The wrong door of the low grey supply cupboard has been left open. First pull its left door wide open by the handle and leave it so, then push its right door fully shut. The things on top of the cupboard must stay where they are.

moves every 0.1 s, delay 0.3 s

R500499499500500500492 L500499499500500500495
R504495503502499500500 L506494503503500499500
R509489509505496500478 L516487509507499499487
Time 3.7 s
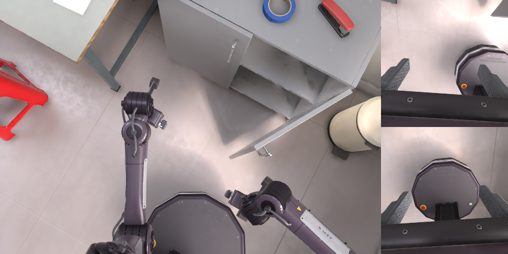C582 R548784227500600500587500450110e607699185 L469774297500600500587500450110e467724207

R515482514509494499500 L526480515511498498500
R519477519511493499463 L533475520515498497480
R521474522512492499500 L537472522517498496500
R521473522513491499475 L537471524517498496492
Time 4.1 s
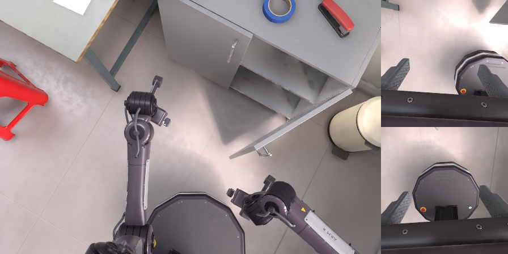C582 R551779230501600507589503455099e611697183 L475769301502600509588503452098e468724206

R521472523513491499500 L537471525517498496500
R521473523512491499486 L537471526517498496492
R520473523512491498500e520480486 L536473525517498496500
R520472522513491498485e519479484 L535473525517498495492
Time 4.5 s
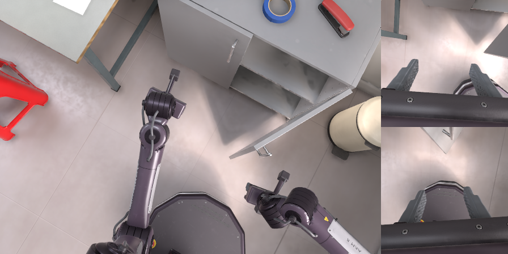C582 R560769239500597524594508466059e618692179 L490758311506595531589509456082e467724206

R520472522513491499500 L533474525516499494500
R520472522513491499485 L532474525516500493493
R520472522513492499500 L530475524516501493500
R520472521513492499489 L528476523516502492497
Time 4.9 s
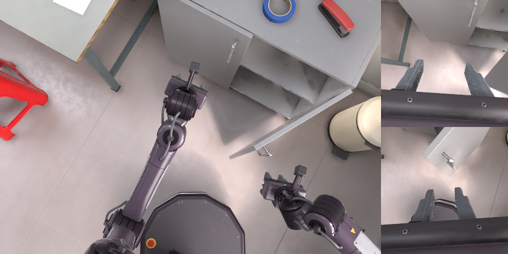C582 R570756251497590543598511484031e628681170 L508745324512582557591513462066e460723215

R519472521512491499500 L525477522516502492500
R519472522512491499495 L524478521516502491500
R520472522513491499500 L522479520515503491500
R519471521513491499500 L520480518514504490500
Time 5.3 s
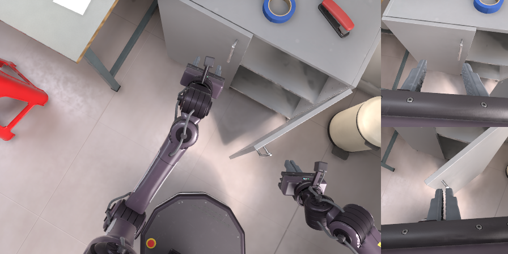C582 R578745260493582557599511497003e632677163 L519736333520566572592512463056e460723219

R519471521513491499500e505488490 L517482517514505490500
R519471521513491499500 L515483517514505490500
R518471521513492499500 L513483516513506490500
R518471521512492499500 L511483514513506490500
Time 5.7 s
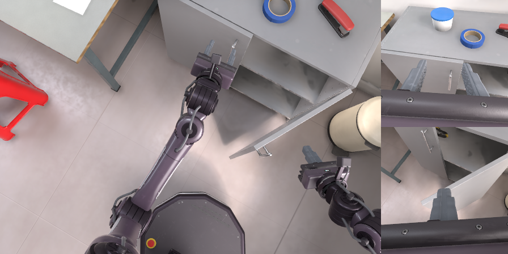C582 R588731271484568572599508514000e636670155 L530726343534542584591507460056e465722221

R516474519511492499500 L508486512511506491500
R514479515509493499500 L506489509509505492500
R508487509506496499500 L503493505506503495500
R503494503
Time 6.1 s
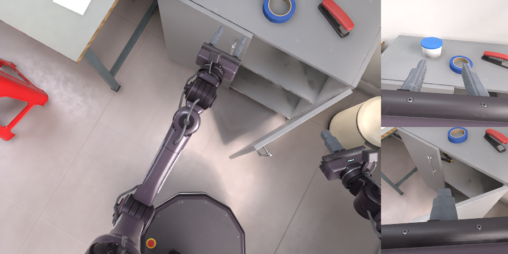C582 R596720279477556580596503526000e637668153 L535720349544523587589502454056e466722223

R499498499
hold
L499499499
hold
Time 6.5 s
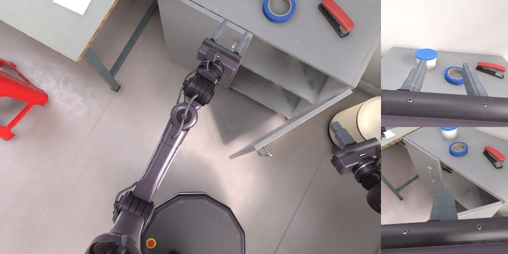C582 R599716283473550582595500531000e637667153 L537718352549514586587500451056e466722225

hold
R498499499 L498499499
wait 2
L499499499
hold
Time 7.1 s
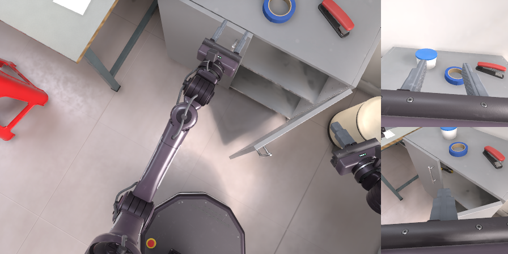C582 R599716282473550582595500531000e637667153 L536718351549514586587500451056e466722225

R499500499
R499502499 L499501499
R499505499e500505502 L499505499e503505502
R499508499e500509502 L499509499e503510502
R499511499e500513502 L500512500e502514503
R499515499e500517502 L500514500e501516503
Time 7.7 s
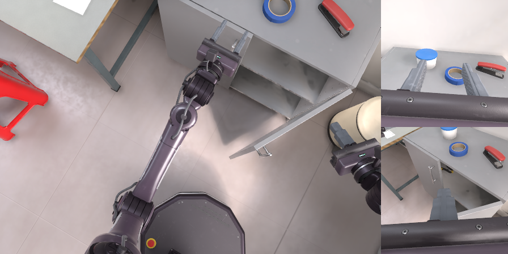C582 R599716282473550582595500531000e637668153 L536718351549514586587500451056e466722225

R499519499e500520502 L499518499e501519502
R499521499e499522502 L499521499e501520501
R499524500e499523503 L499524499e502520501
R499524499e499523503 L499524499e501520501
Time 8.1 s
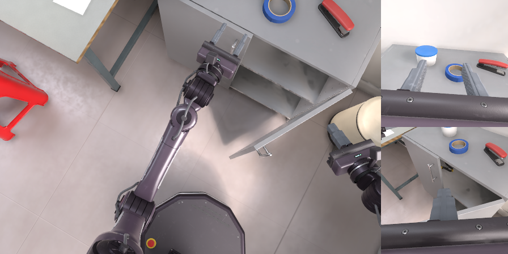C582 R599723282473550582595500531000e637675153 L536725352549514586587500451056e466730225

R500522499e499522502 L499522499e501520502
R500519499e500521502 L499520499e501520502
R499519499e500521502 L499519499e501520502
R499519499e500521502 L499519499e502520502
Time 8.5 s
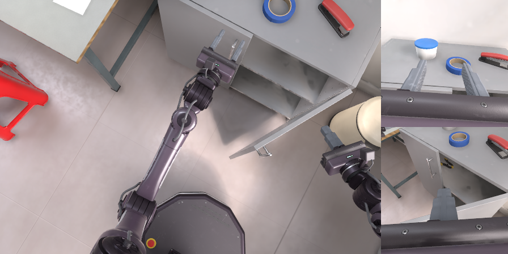C582 R598733282473550582595500531000e637685153 L536736351549514586587500451056e466739225

R499520500e500521502 L499519499e502520502
R499519500e500521502 L499519499e501520502
R499519499e500521502 L499519500e501520502
R499520499e500522502 L499520500e501520502
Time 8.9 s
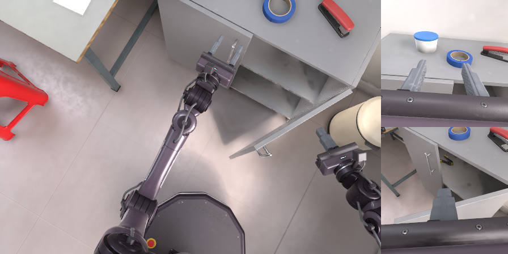C582 R599743282473550582595500531000e637694153 L536745351549514586587500451056e466748224

R499520499e500522502 L499520499e501520502
R499519499e500521502 L499519499e501520502
R499519499e500521502 L499519499e501520502
R500519500e500521502 L500519499e502520502
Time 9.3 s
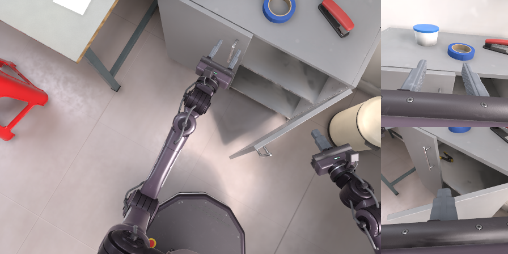C582 R599751282473550582595500531000e637701153 L536753351549514586587500451056e466755225

R500521500e500522502 L500521499e502520502
R499520499e500521502 L499520500e501520502
R499519499e500521502 L499519500e501520502
R499519499e500521502 L499519499e501520502
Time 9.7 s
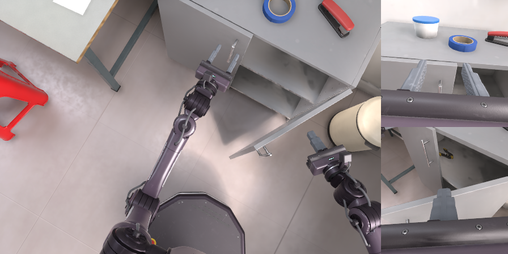C582 R599761282473550582595500531000e637713153 L536763351549514586587500451056e466767225

R499519499e500521502 L499519499e501520501
R499519500e500521502 L499520499e501520502
R500520500e500522502 L500520499e501520502
R499521499e500522502 L499520499e501520502
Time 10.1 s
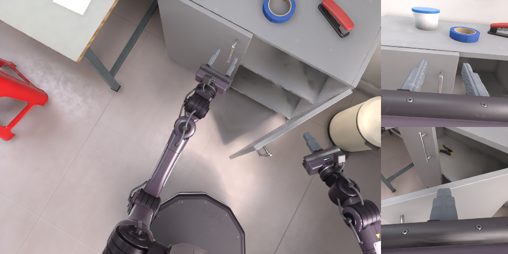C582 R598770282473550582595500531000e637722153 L536772351549514586587500451056e466776225

R499520499e500521501 L499520500e501520502
R499519499e500521502 L499519500e502520502
R500518500e500521502 L499518499e502520502
R500519500e500521502 L500519499e501520501
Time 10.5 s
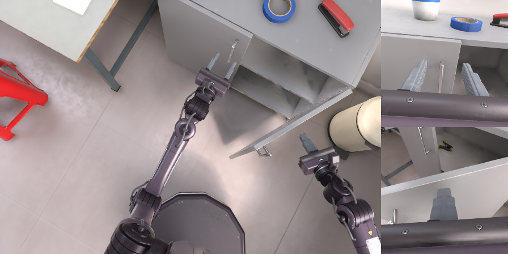C582 R598779282473550582595500531000e637731153 L536781351549514586587500451056e466785225

R499520499e500521502 L500520499e501520502
R499520499e500521501 L499520500e501520502
R499520499e500521501 L499520500e501520501
R499519499e500521502 L499520499e501520501
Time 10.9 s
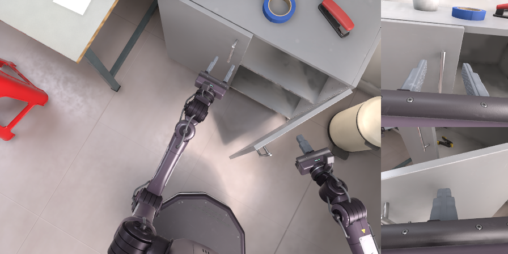C582 R599787282473550582595500531000e637738153 L536789351549514586587500451056e466792225

R499518499e500521502 L500518499e501520501
R500516500e500520501 L499516499e501520502
R500513500e500518501 L499513499e501519502
R499509500e500513501 L499509500e501513502
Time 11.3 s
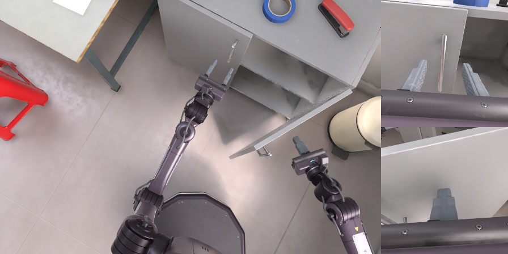C582 R598797282473550582595500531000e637749153 L536800351549514586587500451056e466803225

R499505499 L500505500e501506502
R499502499 Le501502502
L499501499
hold
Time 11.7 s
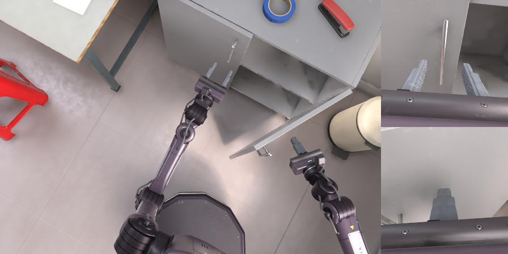C582 R599803282473550582595500531000e637754153 L536805351549514586587500451056e466809225

hold
L504502509500500500493
L509504520500500499483
L514504529
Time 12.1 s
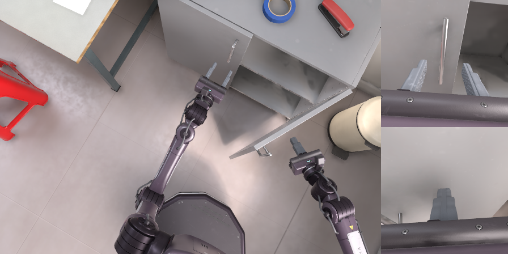C582 R598803282473550582595500531000e637755153 L536805351549514586587500451056e466809225

L517505532500501500477
L515504529
L512503523500500500497
L509502516
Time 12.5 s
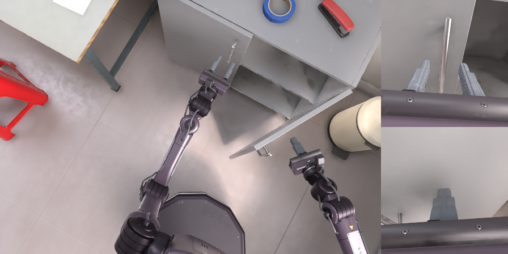C582 R598803282473550582595500531000e637755153 L541807361549514586587500451039e471807232

L506501511
hold
hold
L499500499500500500470
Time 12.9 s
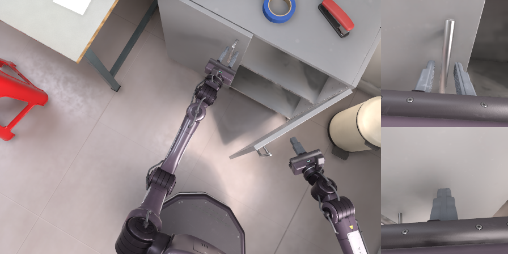C582 R598803282473550582595500531000e637755153 L547809371549514586587500450030e478800243

hold
hold
hold
hold
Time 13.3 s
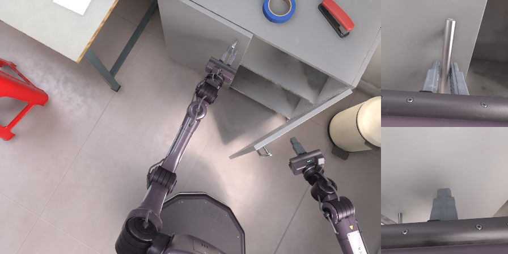C582 R598803282473550582595500531000e637755153 L547809372549514586587500450012e478800244

hold
L498499498
L496499496
L494499493500500500500
L492499490500500500500
L489499486
L485499482500500500500
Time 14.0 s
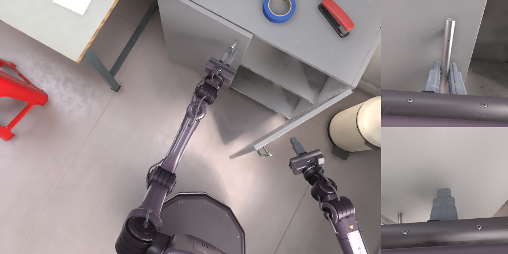C582 R599803282473550582595500531000e637755153 L546809371550514585586500449012e477801243

L479499476
R500499499 L473499471500501499500
L466499469
L462499469500501500500
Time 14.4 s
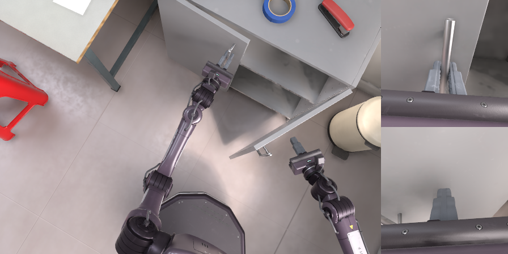C582 R598803282473550582595500531000e637755153 L543809366551514585586500449012e473804239

L459499471500501500500
L457499473500501500500
L455499476500501500500
L453499479
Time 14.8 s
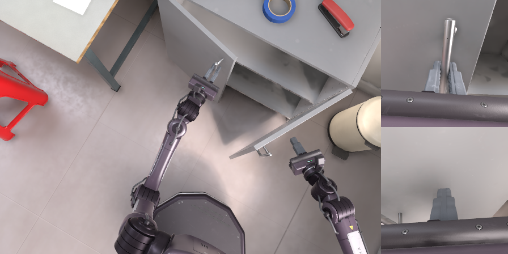C582 R599803282473550582595500531000e637755153 L527809351553514583584500446012e457809222

R499499499 L452499482500500499500
L451499485500501499500
L450500488500501500500
L449500491
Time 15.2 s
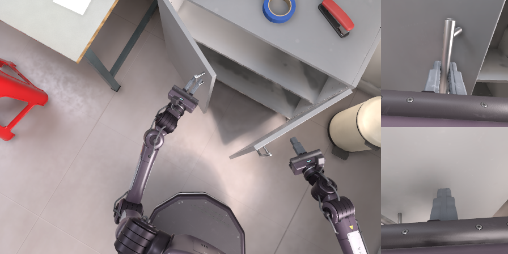C582 R599803282473550582595500531000e637755153 L510809342556514582583500444012e446808214

L448500495500500500500
L448500498500501500500
L448500502
L448500505500500500500
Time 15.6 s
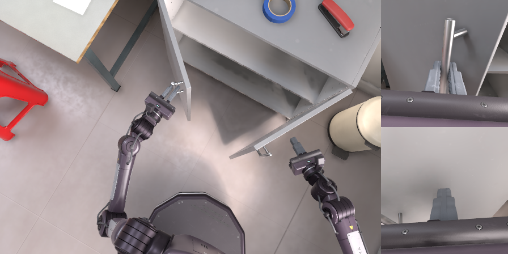C582 R598803282473550582595500531000e637755153 L486809335558514580581500441012e430803205

L448500508500500500500
L449500511500501500500
L450500515
L450500518500500500500
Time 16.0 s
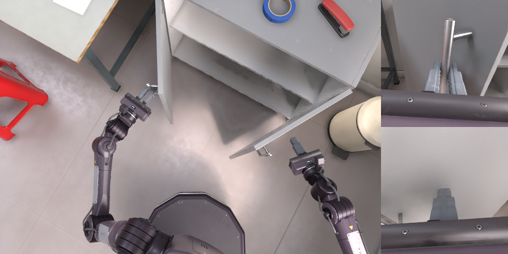C582 R598803282473550582595500531000e637755153 L464809335560514579579500439012e421797205

L452500521499500500500
R500500500 L454501523499501500500
L456501526499501500500
L458501528499501500500
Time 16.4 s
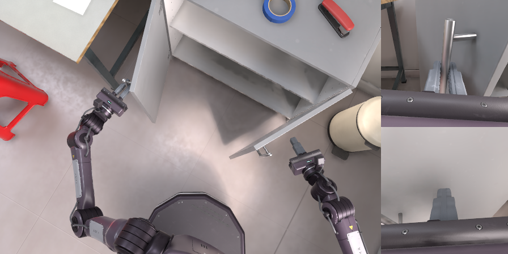C582 R598803282473550582595500531000e637755153 L442809341563513577578500437012e413789215

L464501527
L471502524499500500500
L479501520
L484501515
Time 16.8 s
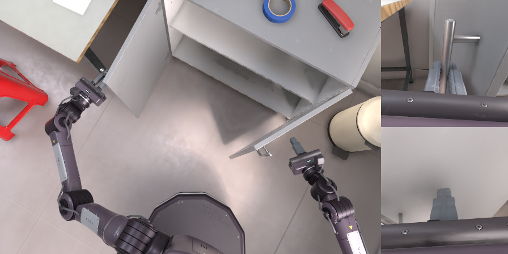C582 R598803282473550582595500531000e637755153 L425809350565513575576500435012e409779228

L492501508
hold
hold
L501501500499500500500
